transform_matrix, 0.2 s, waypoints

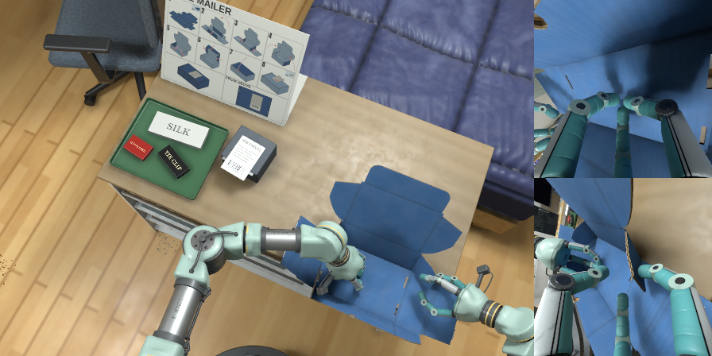R 579 -238 802, 14 83 -54, -14 -52 -84, 45, tips 0 -30 146, 28 16 147, -26 15 146. L 525 -70 759, -1 -47 -88, -30 84 -45, 9, tips 0 9 144, 12 -7 146, -12 -7 146. Base. Camera 260 64 2052, 30 15 -94, 43 -90 0
right matrix: 0.980 -0.138 0.143 0.579 -0.194 -0.524 0.829 -0.238 -0.039 -0.841 -0.540 0.802; gripper: 0.045; thumb: 0.000 -0.030 0.146; index: 0.028 0.016 0.147; middle: -0.026 0.015 0.146
left matrix: -0.955 -0.296 -0.014 0.525 -0.254 0.843 -0.474 -0.070 0.153 -0.449 -0.880 0.759; gripper: 0.009; thumb: 0.000 0.009 0.144; index: 0.012 -0.007 0.146; middle: -0.012 -0.007 0.146
base: 0.000 0.000 0.000

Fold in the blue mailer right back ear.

right matrix: 0.980 -0.139 0.139 0.578 -0.192 -0.523 0.831 -0.238 -0.043 -0.841 -0.539 0.801; gripper: 0.043; index: 0.024 0.015 0.146
left matrix: -0.954 -0.298 -0.018 0.525 -0.255 0.844 -0.471 -0.069 0.155 -0.445 -0.882 0.751; gripper: 0.020; thumb: 0.000 0.027 0.151
